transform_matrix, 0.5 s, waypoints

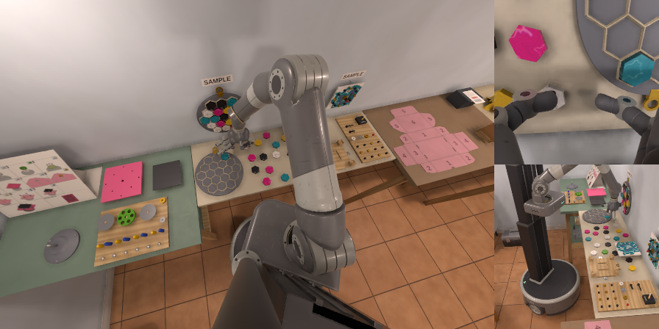R 468 387 47, -2 4 -100, -47 88 4, 47, tips 0 -36 158, 30 122 160, 0 34 160, -30 122 160. Base. Head 19 64. Camera -1 176 878, 41 14 -90, 32 -95 0
matrix: -0.881 -0.472 -0.016 0.468 -0.473 0.880 0.038 0.387 -0.004 0.041 -0.999 0.047; gripper: 0.047; thumb: 0.000 -0.036 0.158; index: 0.030 0.122 0.160; middle: 0.000 0.034 0.160; ring: -0.030 0.122 0.160
base: 0.000 0.000 0.000
head: 0.327 1.121

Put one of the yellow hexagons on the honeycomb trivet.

matrix: -0.916 -0.400 -0.012 0.550 -0.400 0.916 0.030 0.310 -0.001 0.032 -0.999 0.034; thumb: 0.000 -0.037 0.158; index: 0.030 0.126 0.157; ring: -0.030 0.126 0.157
head: 0.325 1.120
